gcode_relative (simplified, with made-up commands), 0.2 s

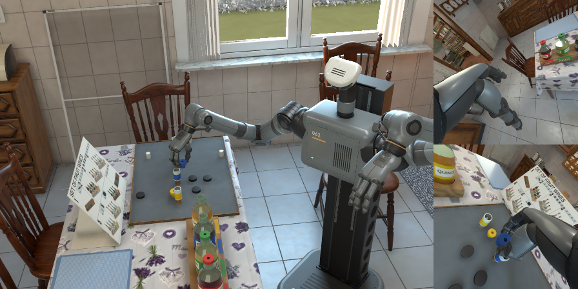R 364 -580 155, -1 0 -100, 99 -13 -1, 27, tips 17 22 124, 25 66 125, 6 65 125, -14 42 57. L 461 298 459, 1 -1 -100, -99 17 -1, 96, tips 17 13 122, 29 -106 123, 6 -107 125, -18 -107 121. Base. Camera 1533 725 1321, -62 -58 -53, -66 75 -4

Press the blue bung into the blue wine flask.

T1 G91 G1 X41.8 Y29.1 Z19.9 A0.0 B-0.1 C5.3 S11.6
